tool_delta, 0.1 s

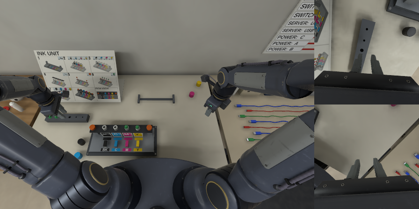R 246 573 334, 0 100 0, 73 0 69, 35. L -483 653 360, 0 100 0, 16 0 -99, 22. Base. Head 0 57. Camera 1546, 0 84 54, 100 0 0

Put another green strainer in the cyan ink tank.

R500500500 L453481514501500493500 B500500500
